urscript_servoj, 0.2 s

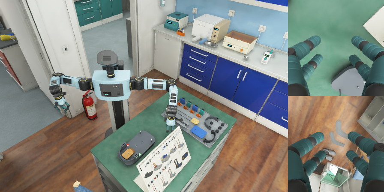R joints 97 115 -73 138 -74 108 130, 252 -400 175, 0 0 -100, 26 97 0, 37, tips 19 -26 131, 19 27 131, -19 27 131, -19 -27 131. L joints 98 89 -95 100 -89 93 6, 407 480 100, 0 0 -100, 100 -9 0, 48, tips 19 32 131, 19 -32 131, -19 -32 131, -19 32 131. Torso joints 691. Base. Camera 1354 271 1314, -74 0 -67, 1 100 -1
servoj([1.6911, 2.0088, -1.2756, 2.4070, -1.2965, 1.8769, 2.2667]) # right
rq_move(171) # right
set_thumb([0.019, -0.026, 0.131]) # right
set_index([0.019, 0.027, 0.131]) # right
set_middle([-0.019, 0.027, 0.131]) # right
set_ring([-0.019, -0.027, 0.131]) # right
servoj([1.7183, 1.5587, -1.6535, 1.7490, -1.5584, 1.6305, 0.1029]) # left
rq_move(145) # left
set_thumb([0.019, 0.032, 0.131]) # left
set_index([0.019, -0.032, 0.131]) # left
set_middle([-0.019, -0.032, 0.131]) # left
set_ring([-0.019, 0.032, 0.131]) # left
set_torso([0.691])
set_base([0.000, 0.000, 0.0000])

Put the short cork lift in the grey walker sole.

servoj([1.6906, 2.0073, -1.2755, 2.4068, -1.2975, 1.8769, 2.2676]) # right
rq_move(170) # right
set_thumb([0.019, -0.027, 0.131]) # right
servoj([1.7011, 1.6835, -1.6332, 1.6679, -1.5782, 1.6411, -0.2780]) # left
set_base([0.000, 0.000, 0.0003])
